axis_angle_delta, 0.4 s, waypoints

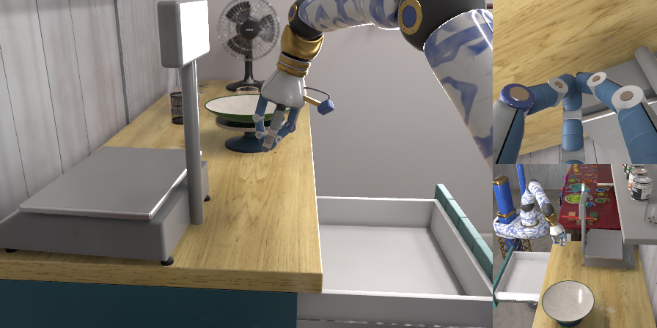R 546 -367 145, 30 6 -95, 60 77 23, 0, tips 0 -6 147, 7 4 148, -5 0 147. Camera 205 489 438, 39 -86 -34, -91 -41 -2

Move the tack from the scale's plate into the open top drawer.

position: -0.5 -0.1 0.2; rotation: -0.34 0.30 0.89 5.6; gripper: 0.0; thumb: 0.0 0.4 -0.2; index: -0.8 -0.5 -0.4; middle: 0.5 -0.1 -0.2
